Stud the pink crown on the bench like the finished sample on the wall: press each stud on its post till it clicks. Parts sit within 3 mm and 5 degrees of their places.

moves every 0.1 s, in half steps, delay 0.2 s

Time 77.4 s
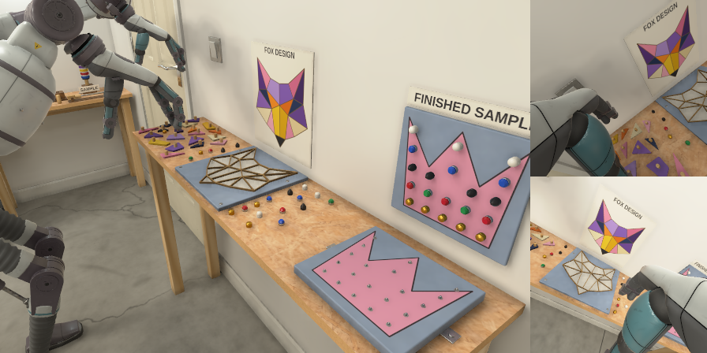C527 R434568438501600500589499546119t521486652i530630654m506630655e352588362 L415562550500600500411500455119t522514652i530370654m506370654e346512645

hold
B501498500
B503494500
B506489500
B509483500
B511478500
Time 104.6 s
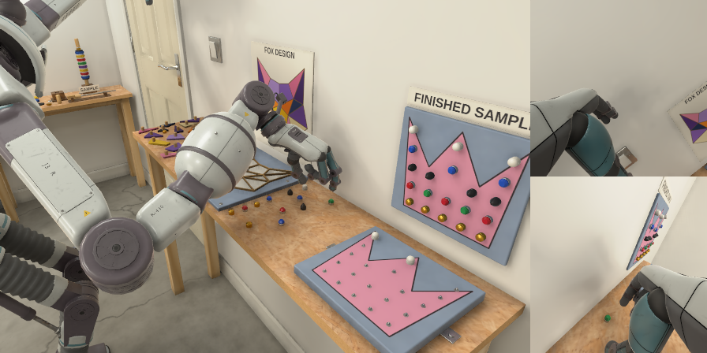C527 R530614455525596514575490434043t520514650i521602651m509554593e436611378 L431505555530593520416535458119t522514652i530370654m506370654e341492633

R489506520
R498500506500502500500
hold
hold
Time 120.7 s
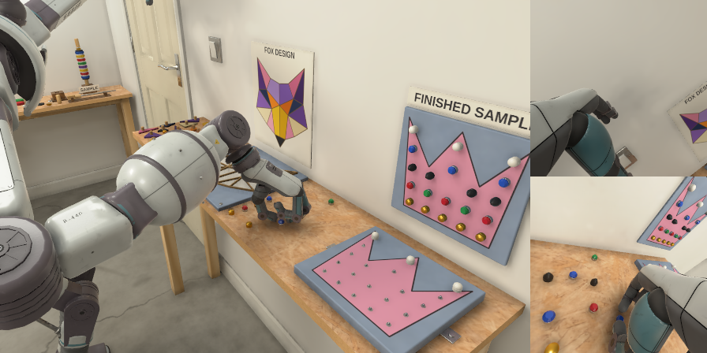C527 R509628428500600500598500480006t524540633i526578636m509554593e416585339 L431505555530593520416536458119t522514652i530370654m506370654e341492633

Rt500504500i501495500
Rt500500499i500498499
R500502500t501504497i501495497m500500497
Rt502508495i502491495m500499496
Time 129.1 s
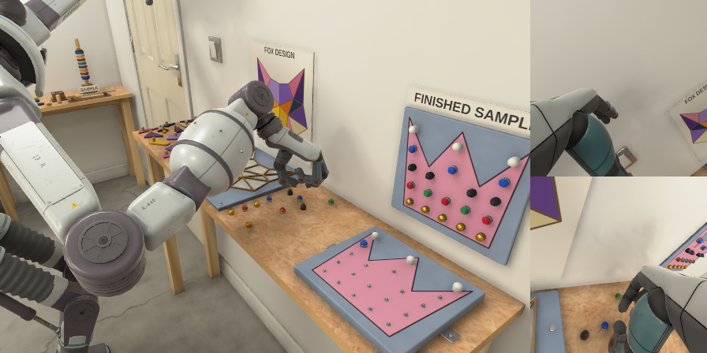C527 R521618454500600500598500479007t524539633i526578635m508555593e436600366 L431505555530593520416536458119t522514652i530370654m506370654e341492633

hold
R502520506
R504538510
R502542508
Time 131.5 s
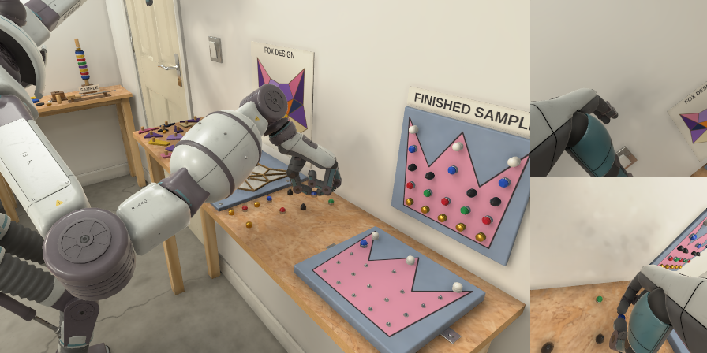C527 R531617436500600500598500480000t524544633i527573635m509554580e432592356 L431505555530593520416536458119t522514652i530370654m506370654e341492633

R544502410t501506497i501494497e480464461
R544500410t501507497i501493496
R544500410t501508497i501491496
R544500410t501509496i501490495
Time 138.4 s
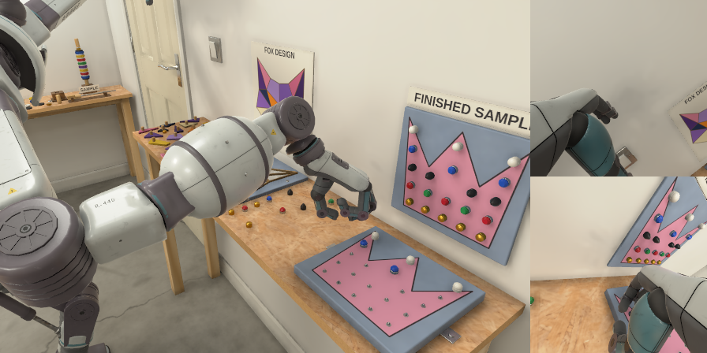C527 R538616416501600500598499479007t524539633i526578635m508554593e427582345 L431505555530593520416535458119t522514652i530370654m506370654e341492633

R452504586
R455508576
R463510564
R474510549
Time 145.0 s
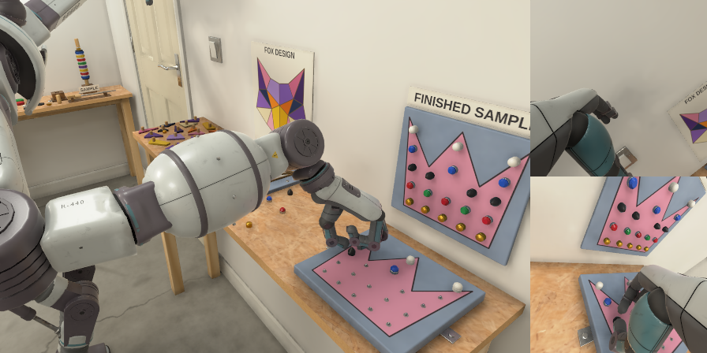C527 R542619393500600500598500479000t524545633i527573636m509555593e419572335 L431505555530593520416536458119t522514652i530370654m506370654e341492633

Rt500502500i500495500
Rt500503500i500495500
R500502500t500504500
R500506500t500504500
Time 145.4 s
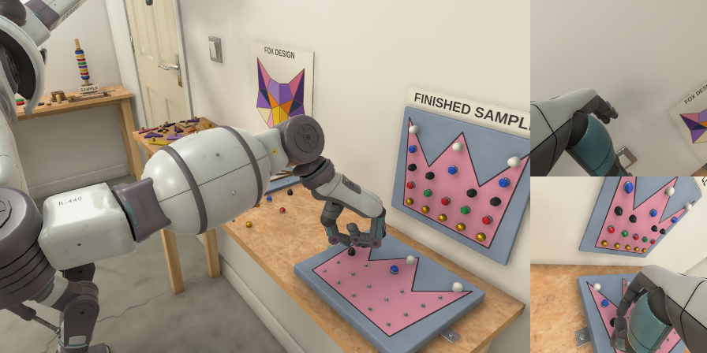C527 R542618393500600500598500479000t524547634i527568636m509555593e419572335 L431505555530593520416536458119t522514652i530370654m506370654e341492633

R500510500t500501499i500498499
R500514500t501502498i501497498m500500497
R500518500i501496498m500499496
R498524500t501503499i501496499
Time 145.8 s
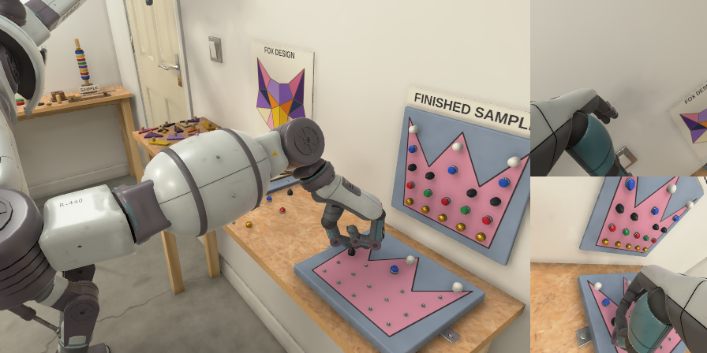C527 R543620393500600500598500479000t524549633i528566635m509555592e419573335 L431505555530593520416536458119t522514652i530370654m506370654e341492633

R498530500t501506498i501493498m500500496
R498536500t501508497i501492497m500500496
R498536500m500500496
Rm500500496
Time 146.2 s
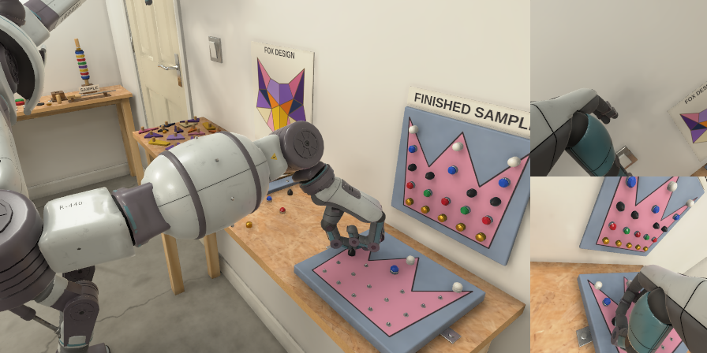C527 R543621393501600500598499478000t524550632i528565634m509554587e419574336 L430504555530593520416536458119t522514652i530370654m506370654e341492633

Rm500500496
Rm500500496
R498532500m500500497
R498516500m500501497
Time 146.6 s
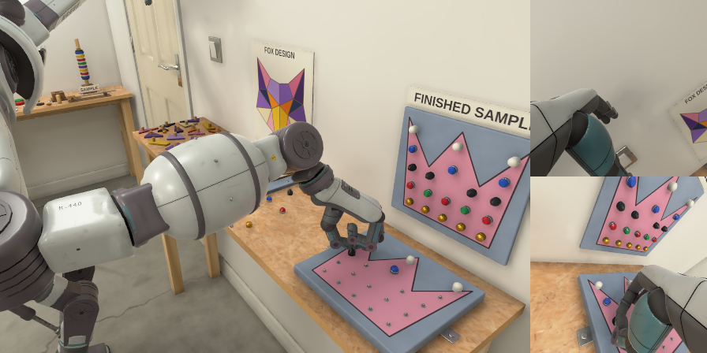C527 R543621393501600500598499478000t524550631i528565633m509554582e419574336 L430505555530593520416536458119t522514652i530370654m506370654e341492633

R496498502500498502500t501507498
R491482520500494502500t501503499i501497499m500500502
R482470543500490500500t500495500i499507500m500499508
R473472569500486500500t500490501i498513501m500498510e510496506
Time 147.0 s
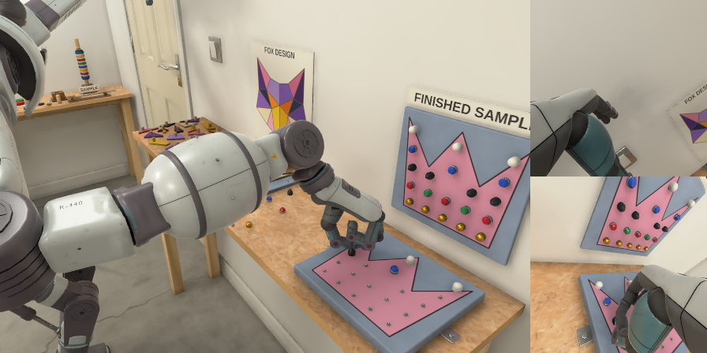C527 R542620394500600500598500480000t524549633i528564635m509555580e419573335 L432505555530593520416535458119t522514652i530370654m506370654e341492633

R468486589500482500500t500490502i498512501m500499509e515506511
R466496598500478500500t500493501m499501507
R466502598500478502500
R466502598502478502500m500501502
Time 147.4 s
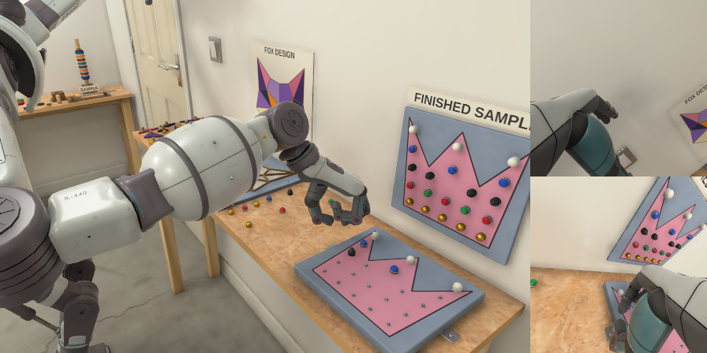C527 R534616415501600499600499496006t524539634i526578635m508554592e422574337 L431505555530593520416536458119t522514652i530370654m506370654e341492633

R464500600502478500500
R462500600500478500500
R464500598500480500500
R466502596502480500500
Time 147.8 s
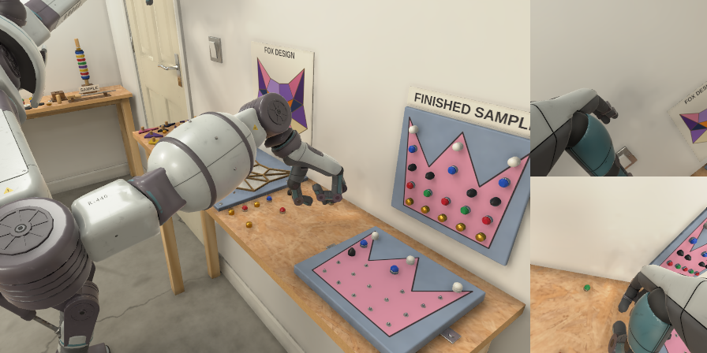C527 R527616434501600499599500510008t524538634i526578635m509554593e426582344 L431505555530593520416536458119t522514652i530370654m506370654e341492633

R466504594502480502500
R469508581500482502500
R475510569500484500500
R480510553502488500500
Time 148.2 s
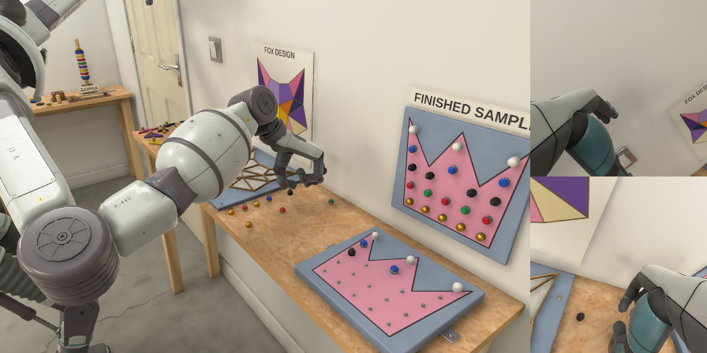C527 R520617453500600499597500524008t524538634i526578635m509554593e431591354 L431505555530593520416536458119t522514652i530370654m506370654e341492633

R486508537502492500500
R493504518
hold
R500500500
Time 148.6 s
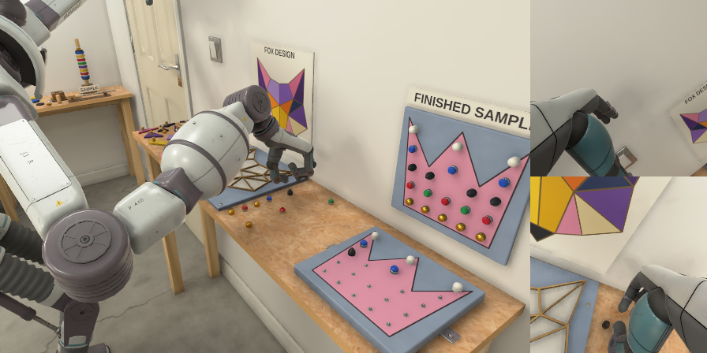C527 R517618462501600500595500531008t524538634i526578635m509554593e433595359 L431505555530593520416536458119t522514652i530370654m506370654e341492633

hold
R500504500
R498520506
R494536510
R494540508
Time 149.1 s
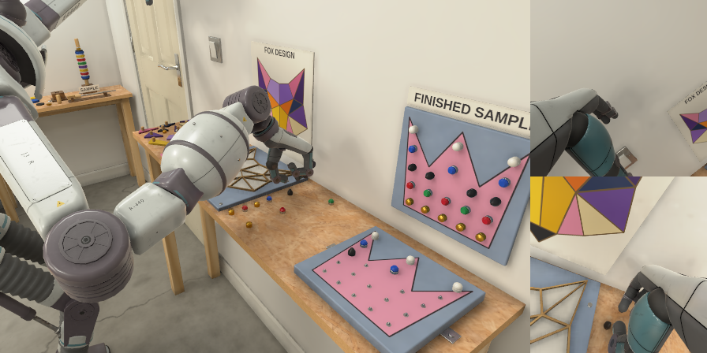C527 R516620463501600500595499530008t524538634i526578635m509554593e433596359 L431505555530593520416536458119t522514652i530370654m506370654e341492633

R498534502
R500526500
R500516500t500503500i500498500
R500510500t500506500i501495500
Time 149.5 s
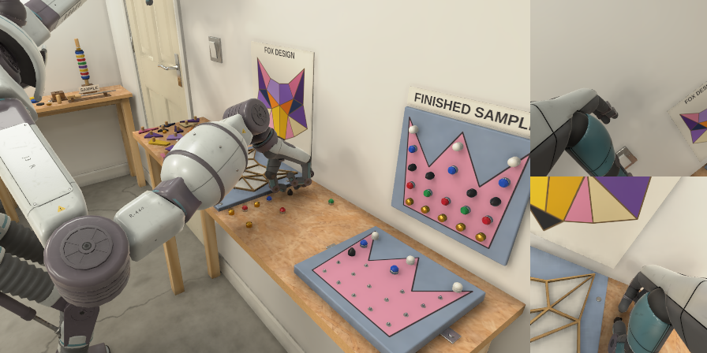C527 R516627464500600500595500530008t524538634i526578635m509554593e431599359 L431505555530593520416536458119t522514652i530370654m506370654e341492633

R500506500i501495500
Ri501495500
Rt500499500i500495500
Rt500501498i500497498m500500499
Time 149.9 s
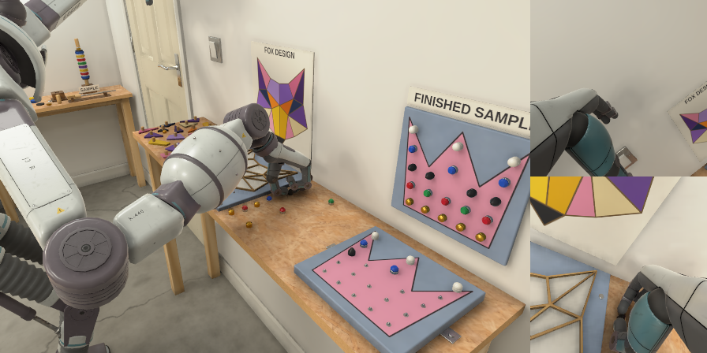C527 R516629464500600500595500530000t524543634i527573636m509554593e431599359 L431505555530593520416536458119t522514652i530370654m506370654e341492633

Rt501506496i501494496m500499496
R500498500t502511494i502492494
R500486500t501509496i501493496m500500496e506488498
R502472498t501506498i501494498m500500496
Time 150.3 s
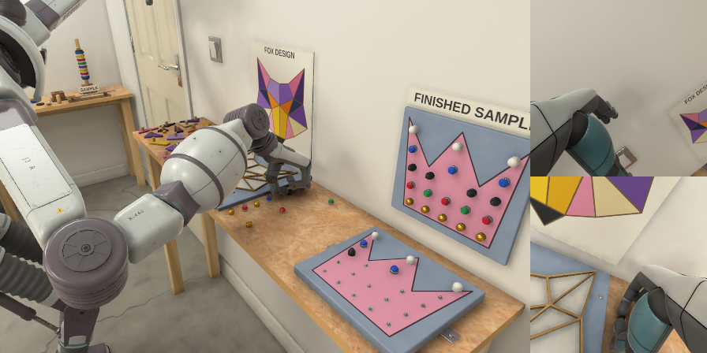C527 R516629464500600500595500530000t524543633i527572635m509554590e431599359 L431505555530593520416536458119t522514652i530370654m506370654e341492633

R506460490t501505498i501495498m500500496
R511454476500502502500m500500496
R520460451500508502500m500500496
R529472429500512500500m500500496
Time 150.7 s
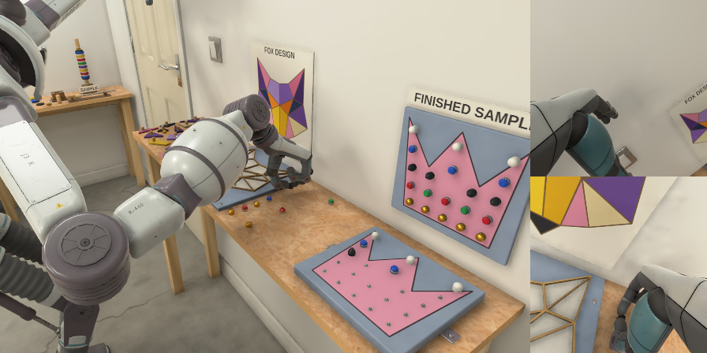C527 R517621461500600500595500530000t524543633i527572636m509554585e432595358 L431505555530593520416536458119t522514652i530370654m506370654e341492633

R534486412500514500500
R536496406500514500500m500501497
R536500406500514500500
R538500406500516500500t501506498m500501498
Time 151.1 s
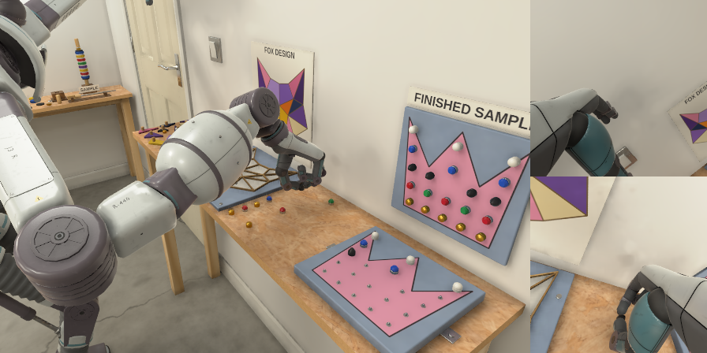C527 R524617443500600500598500520000t524543633i527572636m509554581e428586348 L431505555530593520416536458119t522514652i530370654m506370654e341492633

R538500406500516500500m500501499e480452461
R536502406498514500500e480454465
R536500406498514500500t501505498
R538500406500516498500t501506497i501494497
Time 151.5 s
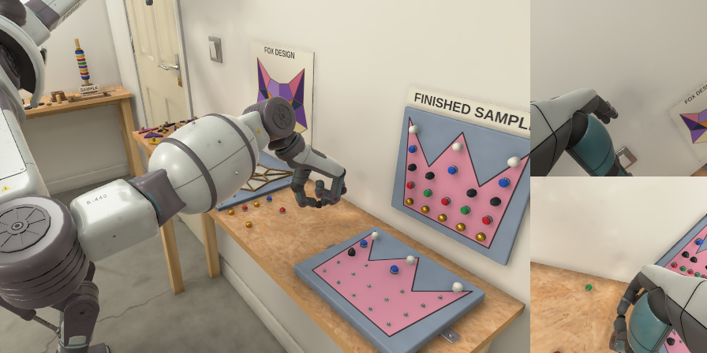C527 R533617420500600500600500508001t524543633i527572636m509556579e423577340 L431505555530593520416536458119t522514652i530370654m506370654e341492633

R538500404500516498500t501507497i501493497
R536500406498514500500t501506497i501494497
R534500412498514500500t501505498
R532502419500514500500t501507497
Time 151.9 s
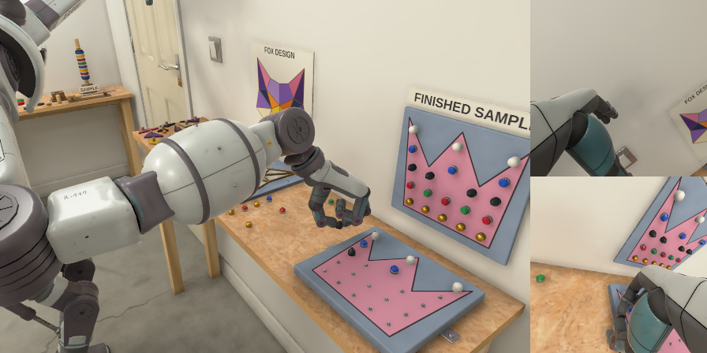C527 R540617402500600500600500498001t524543633i527572636m509556579e420570335 L431505555530593520416536458119t522514652i530370654m506370654e341492633

R527506431500512500500i501492496
R522512445498508498500i501493496
R515516465498506498500
R507518482t501505498i501495497
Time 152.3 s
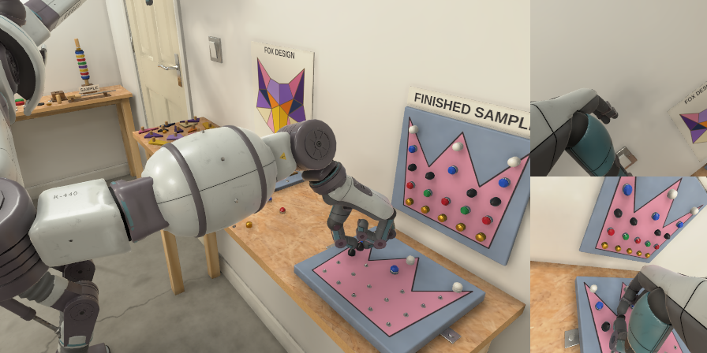C527 R547618387500600501599500489001t524543633i527572636m509556579e419568334 L431505555530593520416536458119t522514652i530370654m506370654e341492633

hold
R500504498
hold
hold
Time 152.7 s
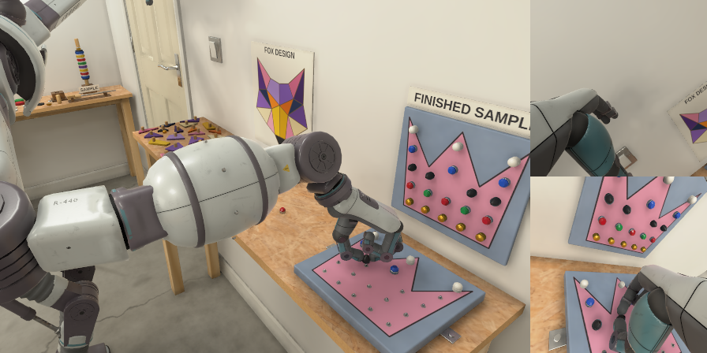C527 R548621384500600500599500488001t524543633i527572635m509556579e418569334 L431505555530593520416536458119t522514652i530370654m506370654e341492633

R502504502
R504508502
R502510502
R500510502
R500510500
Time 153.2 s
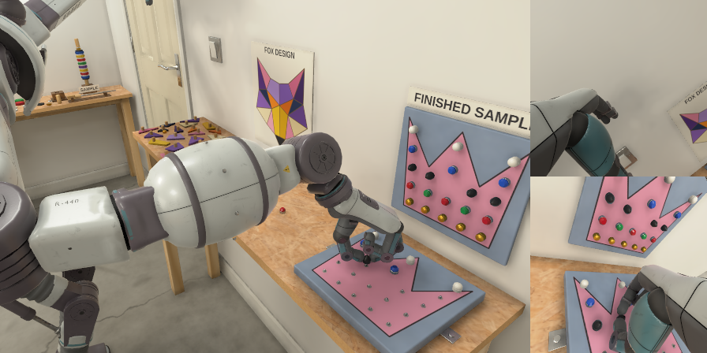C527 R548622384500600500599500488001t524543633i527572635m509556579e419570334 L431505555530593520416536458119t522514652i530370654m506370654e341492633

R500510500
hold
R500504500
Rt500505498
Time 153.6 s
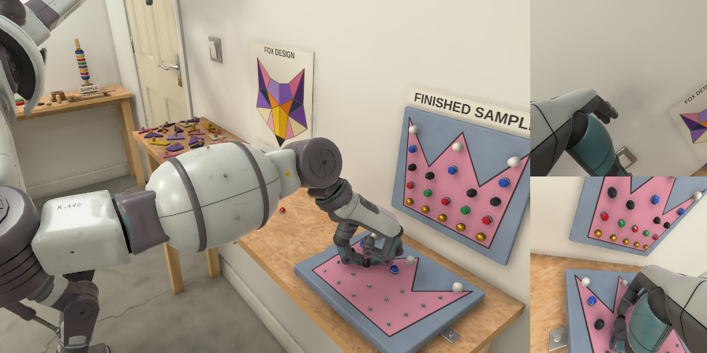C527 R548623384500600500599500488001t524543633i527572635m509556579e419571335 L431505555530593520416536458119t522514652i530370654m506370654e341492633

Rt500506497i501494497
Rt501505498i501495498
R500502500t500502499i500498499
R500500500t501500500i500501500
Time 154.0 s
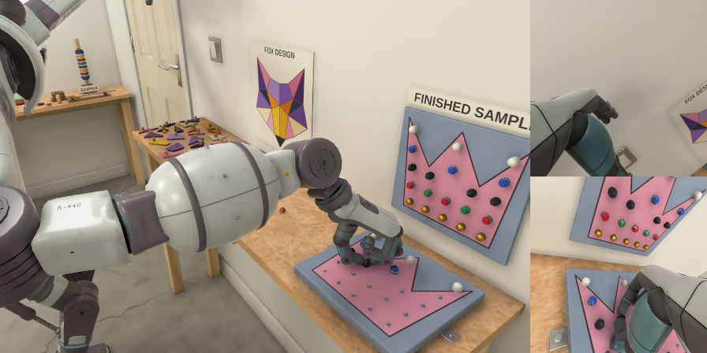C527 R548623385500600500599500488001t524543633i527572635m509556579e419571335 L431505555530593520416536458119t522514652i530370654m506370654e341492633

Rt500499500
Rt500498500i500501500
Rt500498500i500502500
Rt500496500i499503500
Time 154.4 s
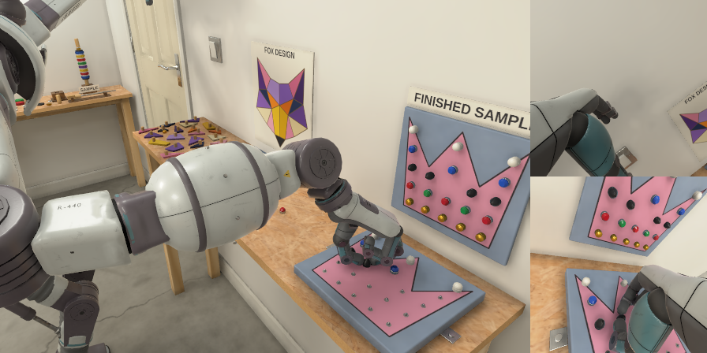C527 R548623385500600500599500488003t524541633i527574635m509556579e419571335 L431505555530593520416536458119t522514652i530370654m506370654e341492633

Ri499504500m500499503
R500496500t500498500m500499508
R500490500i500502500m500498509
R500484500t500504500i500498500m500500511
R500480498t500507500i501495500
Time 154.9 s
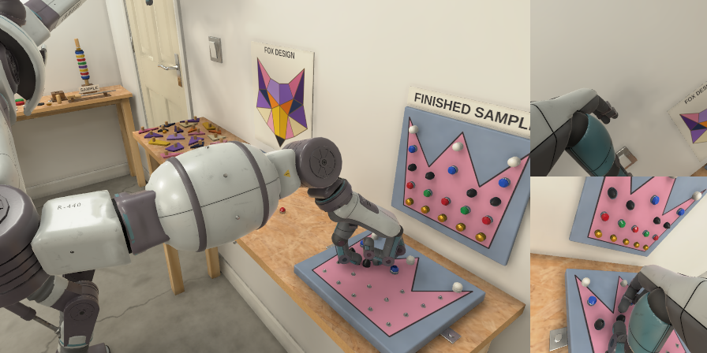C527 R548623384500600500599500488007t524538633i526578635m509554586e419571334 L431505555530593520416536458119t522514652i530370654m506370654e341492633

R500476498t500505500
R498484498t500503500i501495500
R498492496t500502500i500495500
Rt500502500i500495500
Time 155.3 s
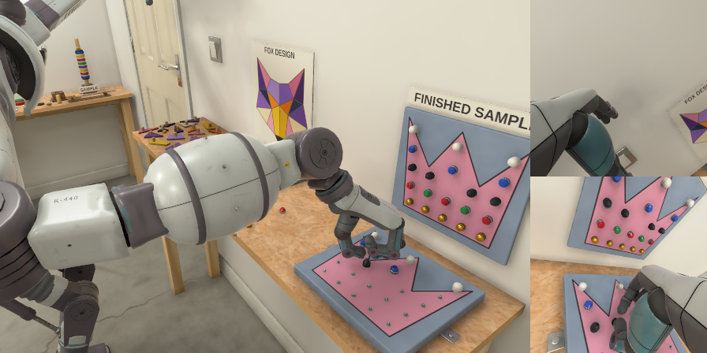C527 R548618384500600500599500488000t524544633i527572635m509555593e419568334 L431505555530593520416536458119t522514652i530370654m506370654e341492633

R500502500t500503500i500495500
R500504500t500504500i500496500
R500506500t500504500i500497500
R500508500t500504500
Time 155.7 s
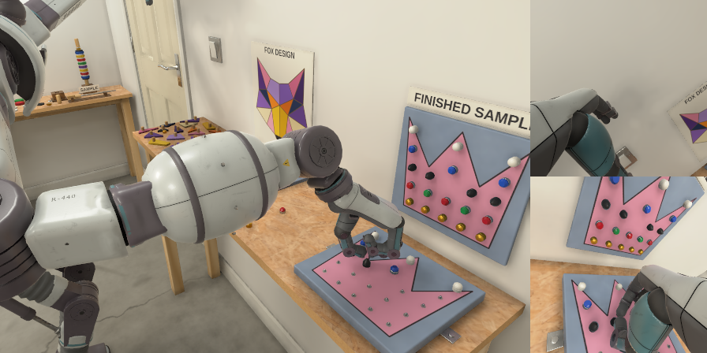C527 R548618384500600500599500488000t524547633i528566636m509555593e418568334 L431505555530593520416536458119t522514652i530370654m506370654e341492633

R500514500t500501499i500498499m500500499
R500518500t501502498i501497498m500500497e502504502
R500524500m500499496e502504502
R498532500t501505498i501495498m500500496
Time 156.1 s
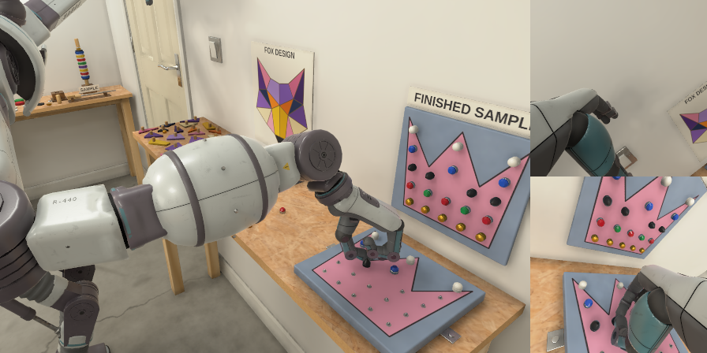C527 R548620384501600500599499488000t524548633i528565635m509555592e418569334 L431505555530593520416536458119t522514652i530370654m506370654e341492633

R498536498t501508497i501493497m500500496
R500534500m500500496
R500534500i501493498m500500496
Rm500500496
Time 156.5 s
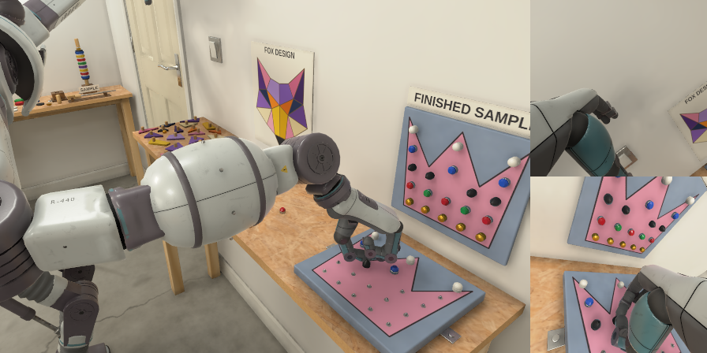C527 R548621384502600500599499488000t524549631i528564633m509554587e418569334 L430504555530593520416536458119t522514652i530370654m506370654e341492633

Rt502508498m500500496
R500530500
R500516498m500500497
R498498502
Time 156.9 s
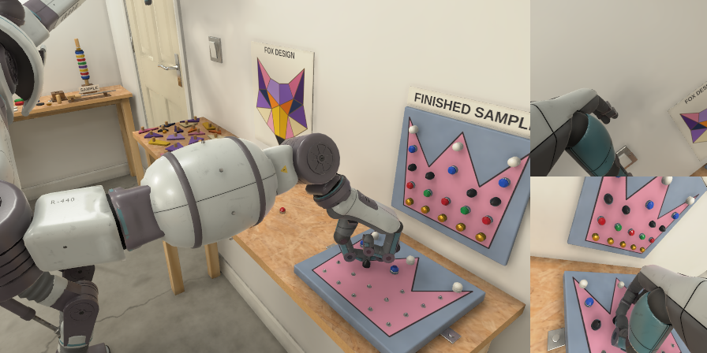C527 R548621384502600500599499488000t524549631i528564633m509554582e418569334 L430505555530593520416536458119t522514652i530370654m506370654e341492633

R491480518498498502500t501503499i500498500m500500501
R480468539500494500500t501496500i499507501m500500507
R465472564500492500500t500490501i498513501m500500507
R454488582500488500500i498512501m500500506
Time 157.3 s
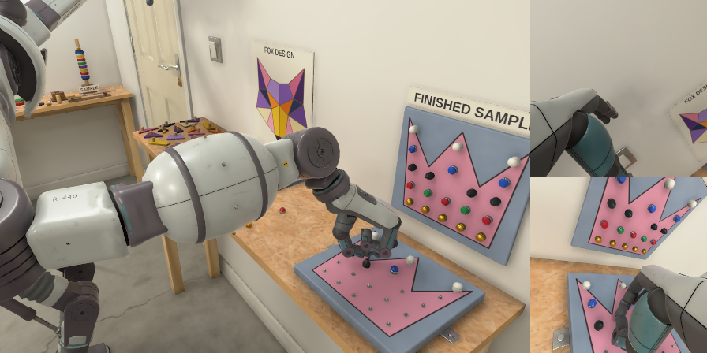C527 R546617388500600500599500490000t524548632i528565635m509554583e418567333 L432505555530593520416535458119t522514652i530370654m506370654e341492633

R452498590500486502500m499500507
R452502590500486502500
R452500592502488502500i500501500
R452500592502488502500
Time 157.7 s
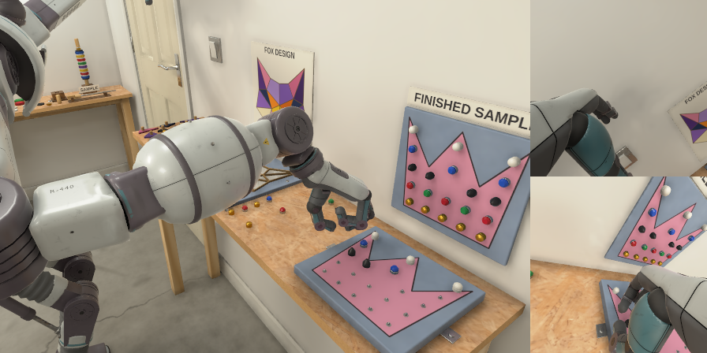C527 R535616407500600499600500499006t524539633i526577636m508554592e419568334 L431505555530593520416536458119t522514652i530370654m506370654e341492633

R452500592500486500500
R450500592500486500500
R450500590502486502500
R452500590502486502500
